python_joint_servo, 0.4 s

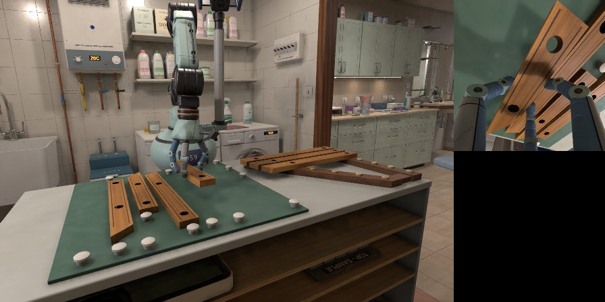R joints 15 37 96 -6 41 75, 512 -161 80, 1 -9 -100, 7 -99 9, 53, tips 0 -37 148, 28 19 146, -27 19 148. Torso joints 317. Base. Camera 1226 -372 294, -88 42 -21, 44 90 -3
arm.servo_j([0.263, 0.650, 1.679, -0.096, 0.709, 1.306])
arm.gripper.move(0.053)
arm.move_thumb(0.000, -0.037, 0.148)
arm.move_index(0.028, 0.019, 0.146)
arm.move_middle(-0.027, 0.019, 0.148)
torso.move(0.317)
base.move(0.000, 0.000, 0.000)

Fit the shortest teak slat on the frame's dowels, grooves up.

arm.servo_j([0.188, 0.694, 1.553, -0.071, 0.784, 1.074])
arm.gripper.move(0.038)
arm.move_thumb(0.000, -0.012, 0.139)
arm.move_index(0.025, 0.003, 0.143)
arm.move_middle(-0.021, 0.004, 0.144)
